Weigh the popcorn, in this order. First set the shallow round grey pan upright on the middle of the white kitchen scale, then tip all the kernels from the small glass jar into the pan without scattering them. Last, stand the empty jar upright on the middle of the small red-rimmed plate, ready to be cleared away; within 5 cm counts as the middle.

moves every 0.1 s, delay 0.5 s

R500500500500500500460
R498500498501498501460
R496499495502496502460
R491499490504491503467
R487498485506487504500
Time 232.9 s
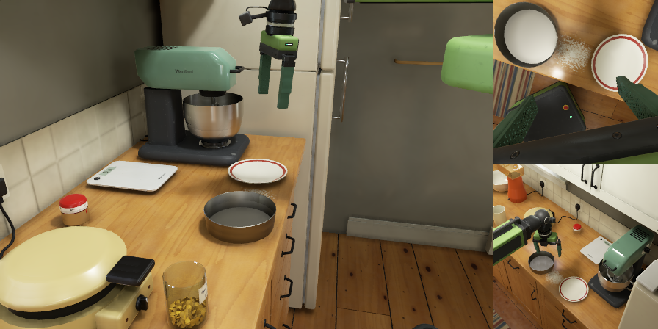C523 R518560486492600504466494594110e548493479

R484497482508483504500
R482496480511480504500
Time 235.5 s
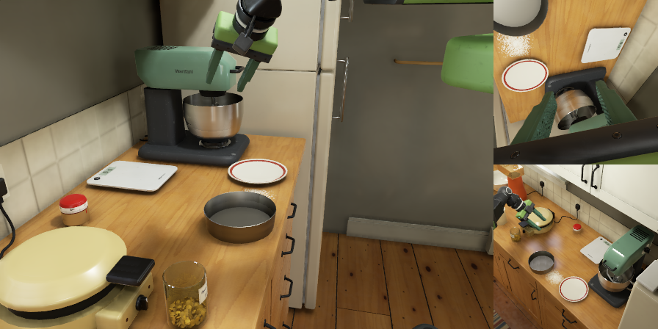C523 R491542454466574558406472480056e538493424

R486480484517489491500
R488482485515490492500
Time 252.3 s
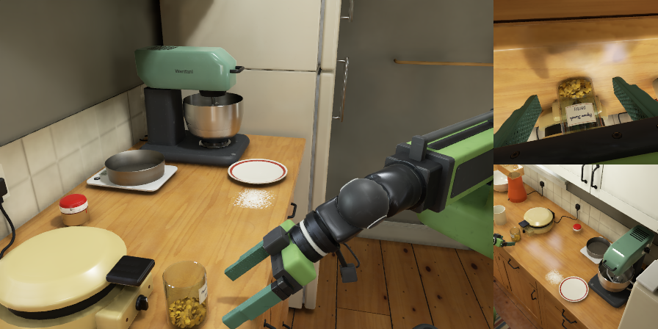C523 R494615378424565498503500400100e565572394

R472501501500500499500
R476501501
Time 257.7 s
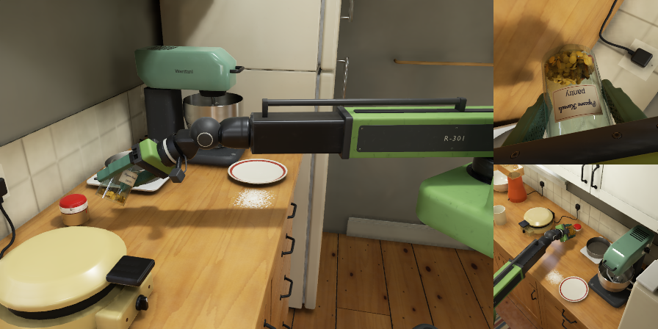C523 R417602465411545503462430439069e502571463

R486495551482507503500
R491496539482507503500
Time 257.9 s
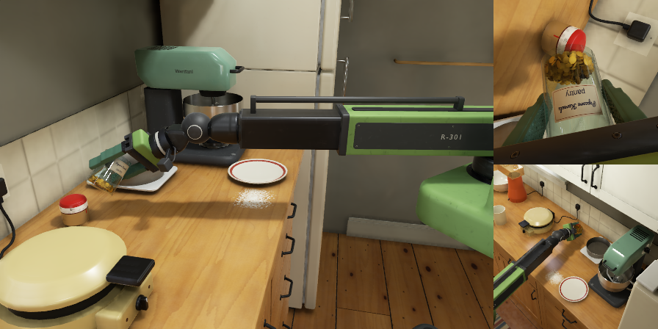C523 R411599475409542502463423448069e497571472

R495496524480508502500
R497497515478509502500
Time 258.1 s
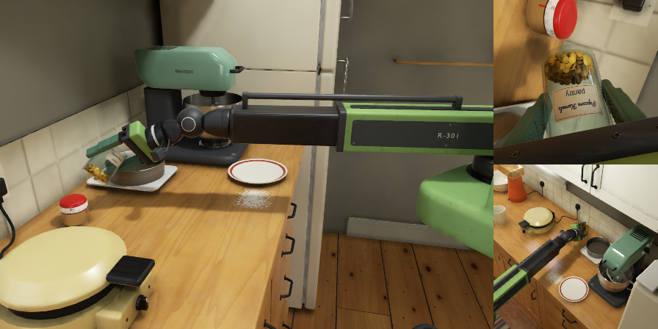C523 R406598486408539501464417458069e493571482

R499497508477509501500
R500498506476509501500
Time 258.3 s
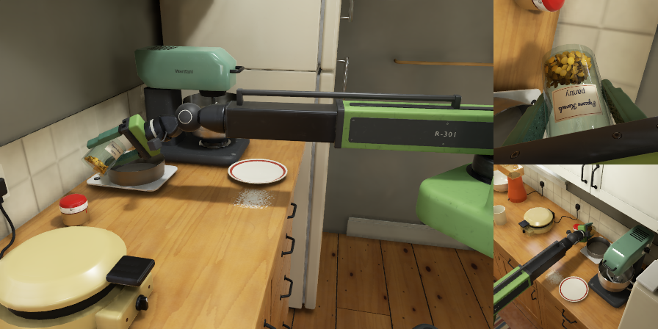C523 R403597495408538501464413468069e490571490

R501498506476509501500
R500498506476509502500
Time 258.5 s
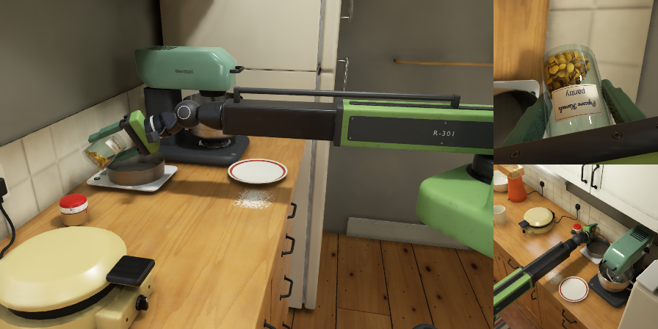C523 R402597500407537501464409479069e489572494

R500498506476509502500
R500498506476509501500
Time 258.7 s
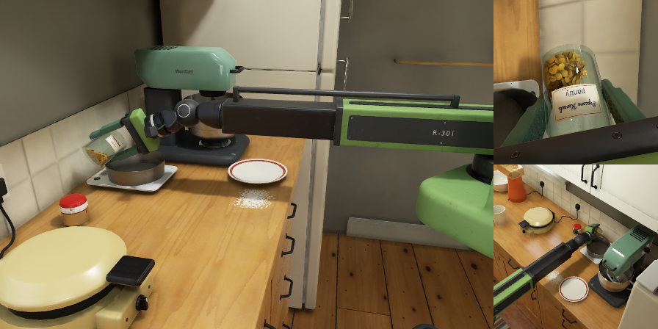C523 R402596501407537501463408489069e489571495

R500498506476509501500
R500497506477509501500
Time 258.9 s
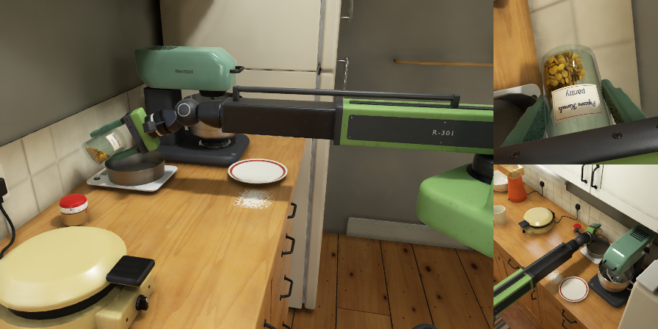C523 R402596502407537500464407507069e489571497

R500497506479508501500
R500497505480508501500
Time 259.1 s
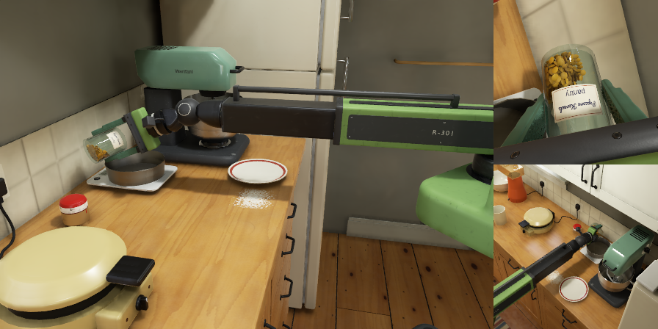C523 R402596503407536500465409521069e489572498

R500497505481507501500
R499496505482507501500
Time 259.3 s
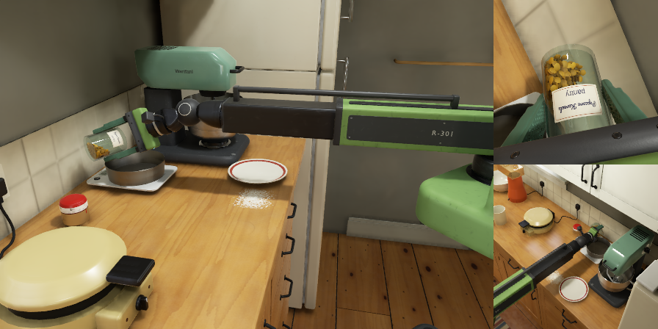C523 R402596504406535500467411532069e489572498

R499495505482506502500
R499495506482506502500
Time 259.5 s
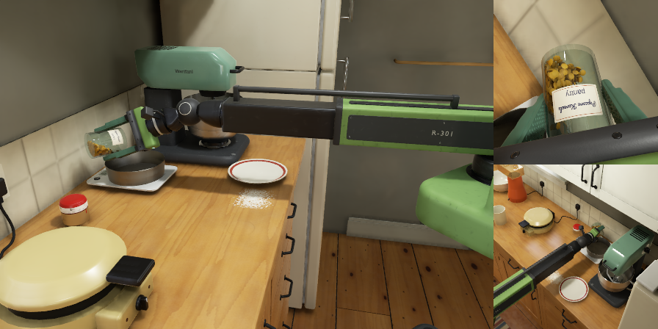C523 R402595505406535501469417547069e489572499

R500494506483506503500
R500494505484506503500
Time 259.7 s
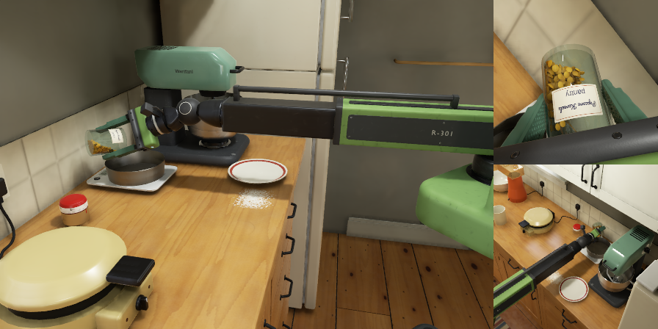C523 R402595506406535501472423557069e489572500

R500493505485505504500
R500492504486504504500
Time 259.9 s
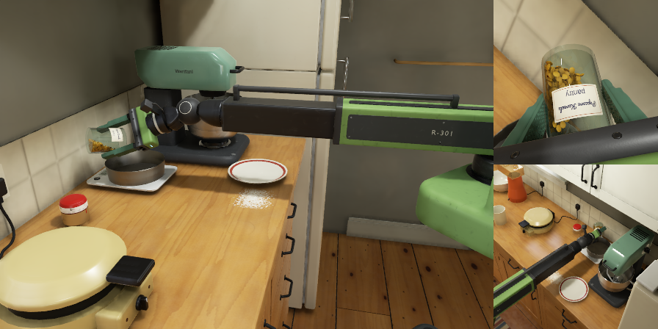C523 R401594507406534501475429565069e489572501

R501492504487504504500
R501491504488504505500
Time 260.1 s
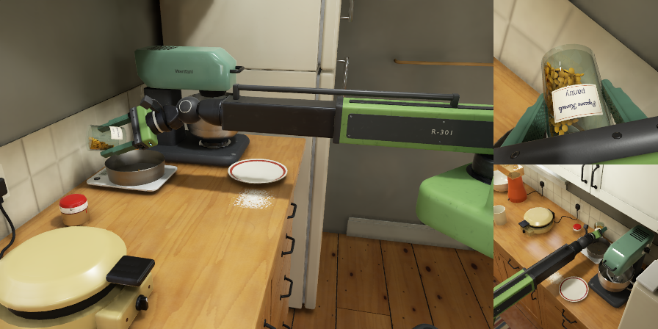C523 R401594508406533500478436573069e489571502

R501490504488504505500
R501489504488503505500
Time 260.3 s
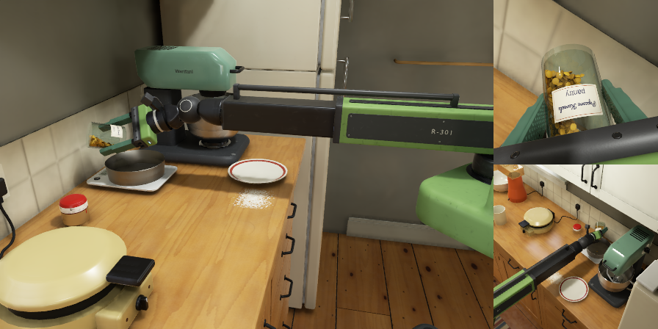C523 R401593509405532501481442579069e489571502

R501488504488503505500
R501488504489503505500
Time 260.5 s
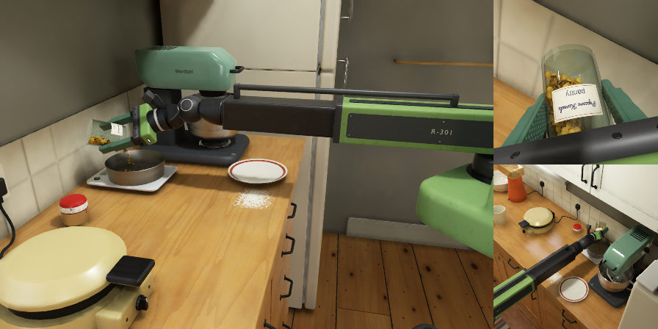C523 R401592509405530500484448584069e489571503

R500489503490503505500
R500491503492502504500
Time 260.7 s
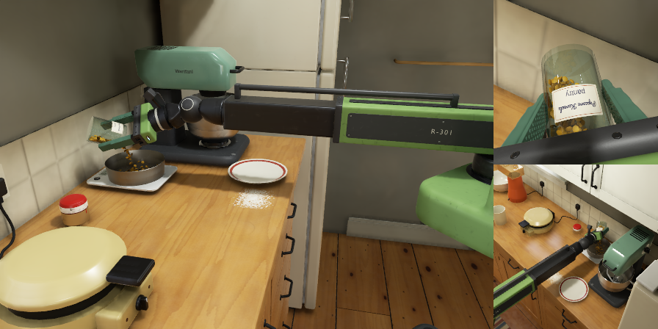C523 R401590510404528501487453587069e490572503

hold
R501496501
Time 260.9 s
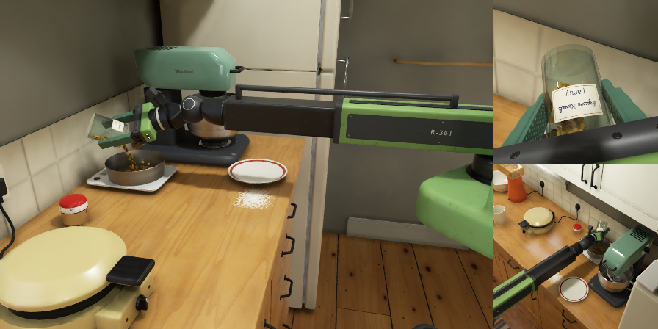C523 R401589511403525500490459590069e491572504

hold
R500498500499500500500
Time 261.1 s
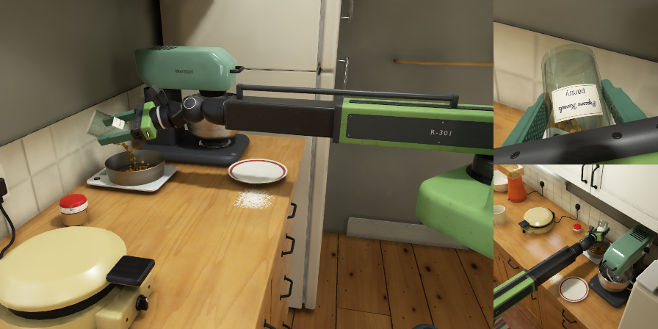C523 R401587511403523501492464593069e491572504

R500499500
hold
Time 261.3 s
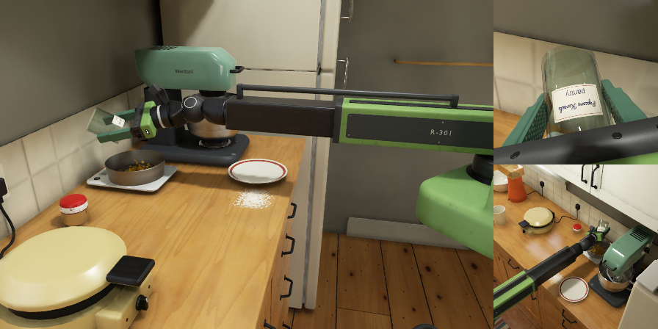C523 R401586511402521501494467594069e491572504

hold
hold
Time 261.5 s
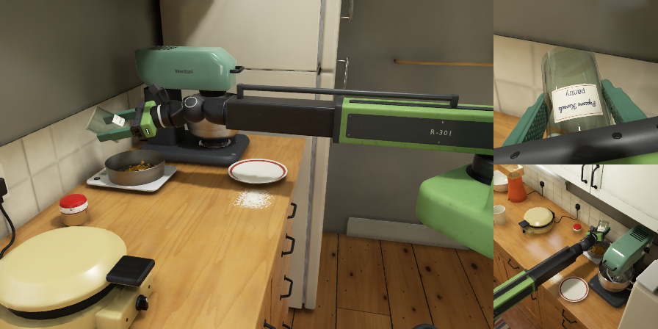C523 R402586512402521501494468594069e491572505

R509501498503500499500
R519504496507501497500
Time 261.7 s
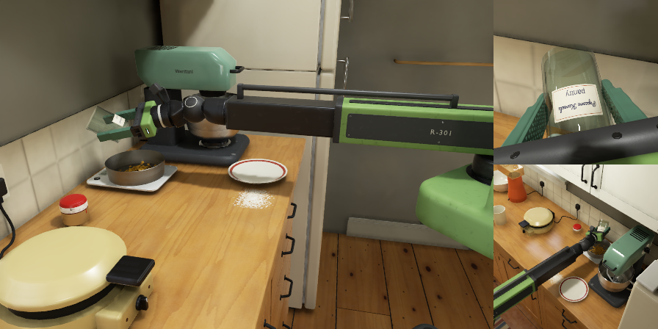C523 R401586512402520501494468595069e491572505

R534509493512502495500
R546513491516502493500
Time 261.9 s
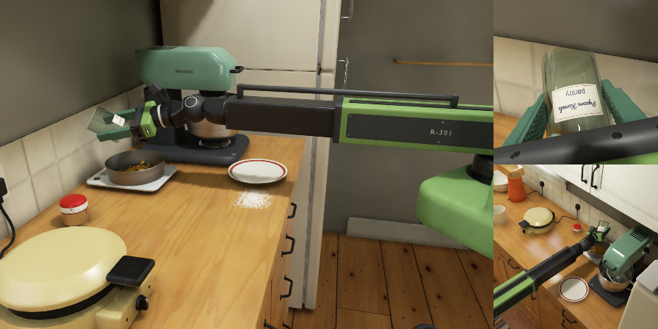C523 R401586512402521501494468595069e491572505

R556517490519502491500
R561520490521502490500
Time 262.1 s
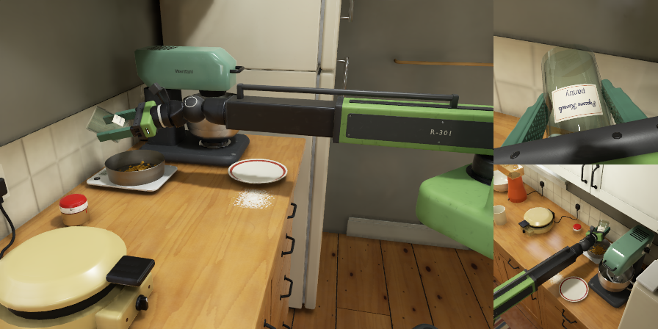C523 R402586512402521501494468594069e492572505

R561521491522502489500
R559521493522501488500
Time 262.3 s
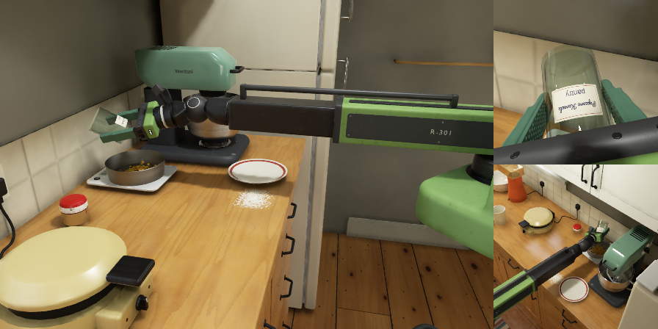C523 R406587511403523503494463593069e496572503

R555520495522501487500
R552520497521501486500
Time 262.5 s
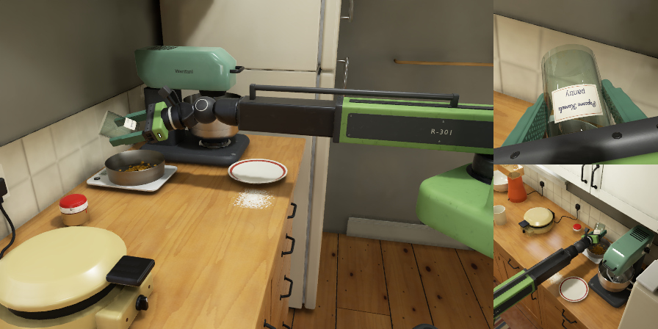C523 R415589509404527506493454588069e503571499

R548520499521501485500
R546519501521501485500
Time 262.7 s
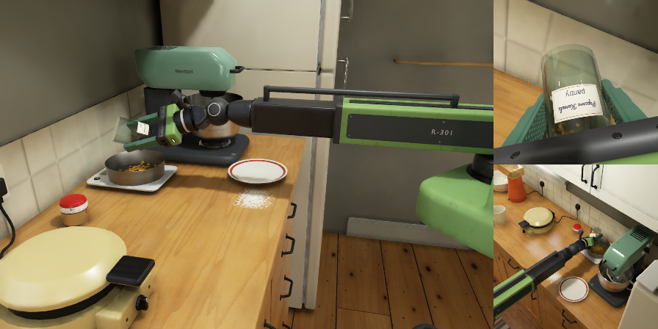C523 R425593508405531511491444582069e512572495

R543518503521500485500
R542516504521500484500
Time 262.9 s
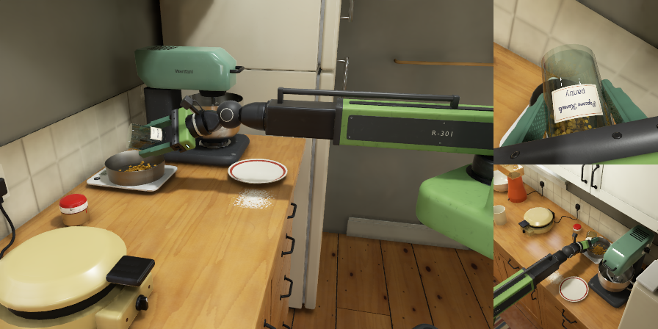C523 R434596507408535515487435575069e520572491

R539514505520500484500
R537512507520500485500
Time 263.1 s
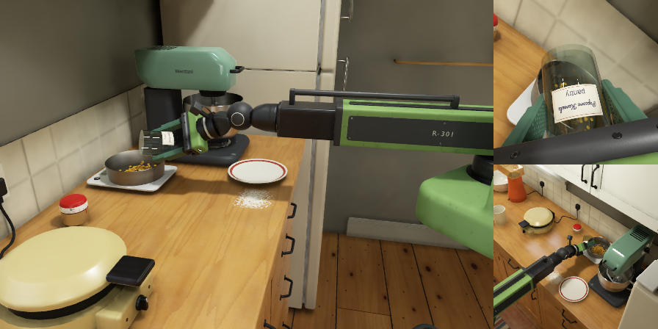C523 R442599506411540520482428567069e526572488

R535510508521500485500
R533508509521499485500
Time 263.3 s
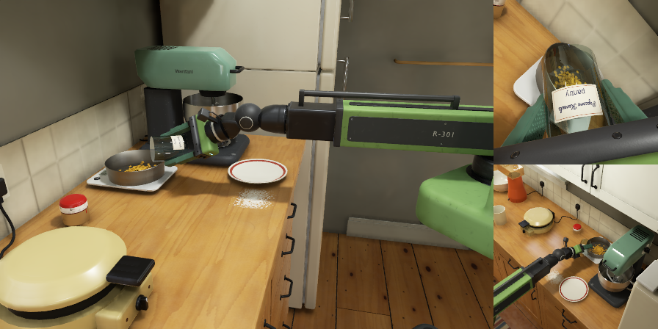C523 R449602507414545525476422558069e531572485

R531506510521499485500
R530504511521500485500
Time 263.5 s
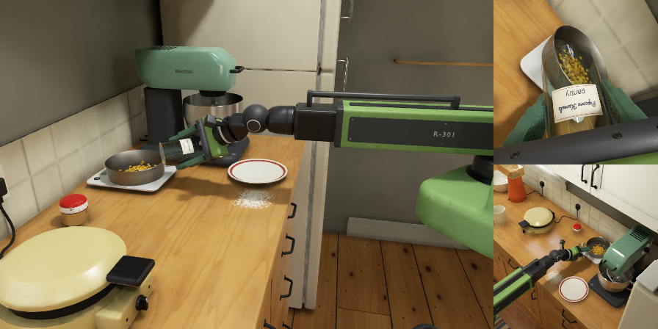C523 R455604507418549530469418548069e535572482

R529502511521500485500
R528500511521500485500
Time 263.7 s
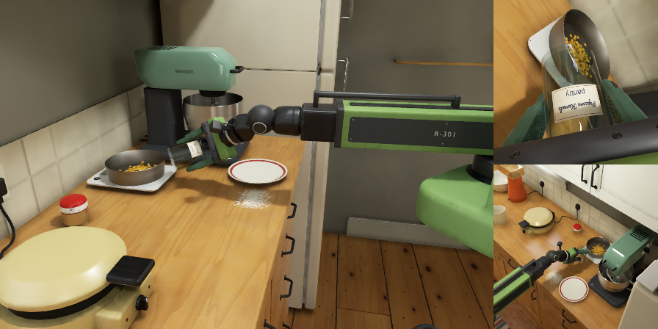C523 R460606508421551535464416542069e536572481

R527497511520500485500
R526495512520500485500
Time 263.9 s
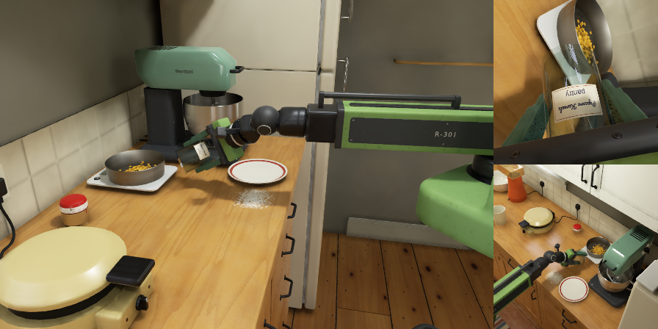C523 R466607510426553542455415529069e540572478

R526493512520501485500
R525492512520501485500
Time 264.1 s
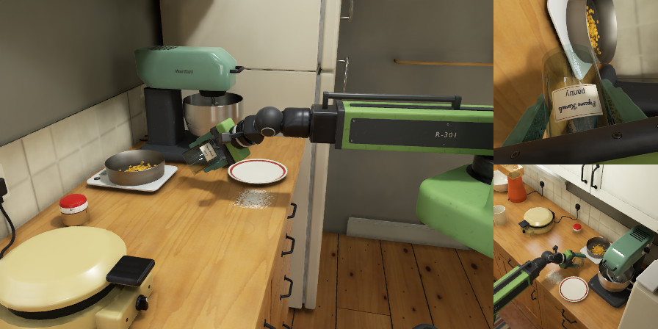C523 R471608512431554548448417519069e542572476

R525490511520502485500
R525489511519502484500
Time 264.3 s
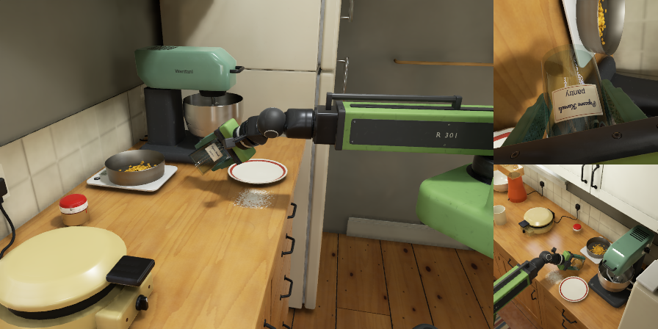C523 R475607514435554554441420509069e544572475

R525490511518503483500
R526492511517503481500
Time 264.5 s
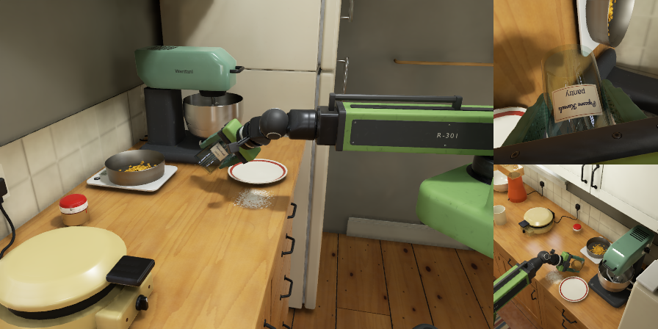C523 R479607516439552560435424500069e545572473

R526495511515503480500
R527498510513504479500
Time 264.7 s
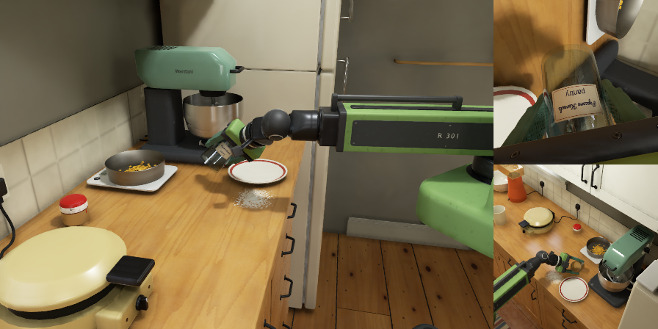C523 R483605517444550566429430492069e546572471

R527502510510504478500
R528505509507504477500
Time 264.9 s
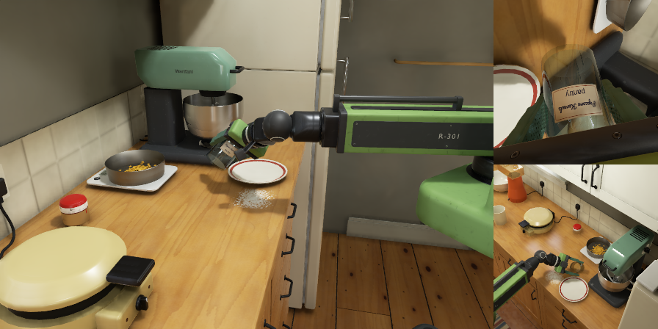C523 R486604519448548570424436488069e546572470

R528509509504504476500
R528511508502504476500
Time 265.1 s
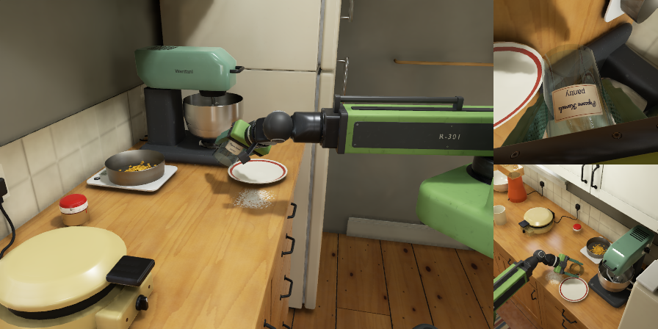C523 R491603521456546577416449482069e546572468

R526512507500504479500
R522510506499503482500
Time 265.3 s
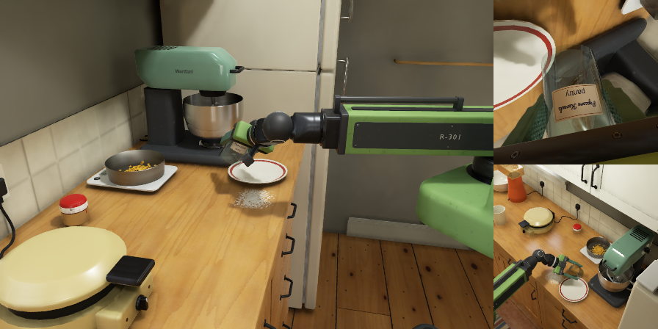C523 R496603523463546581410460482069e546572467

R517508504498502486500
R513506503499502490500
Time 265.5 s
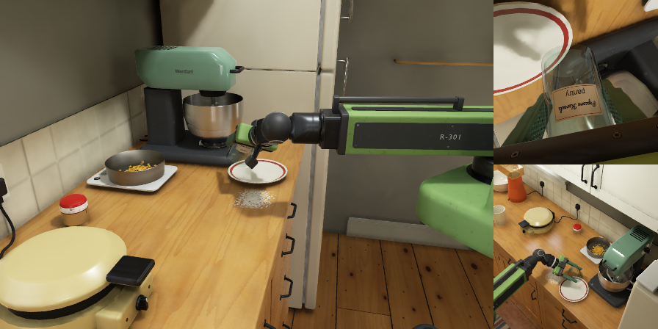C523 R500604524471548583405473482069e545572467

R507504501499501494500
R504502501
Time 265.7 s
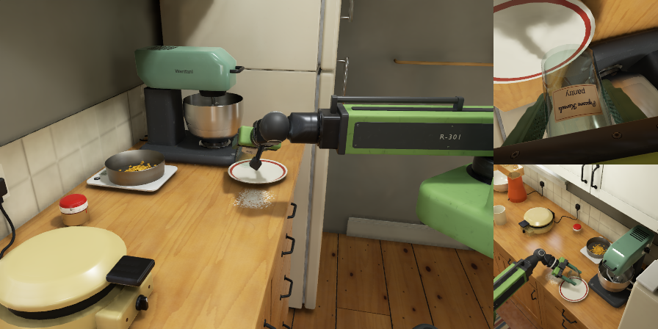C523 R505606525479551584402486484069e544572468

hold
hold
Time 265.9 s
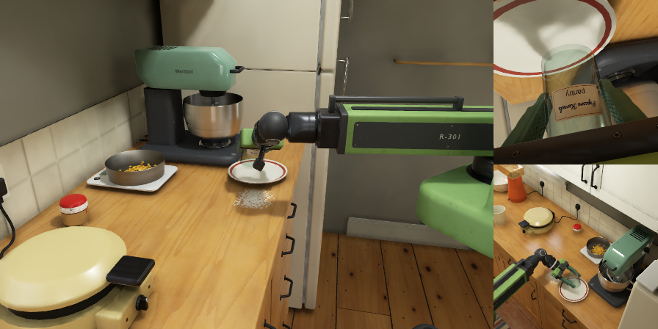C523 R508607526485553583401494486069e543572469

hold
hold
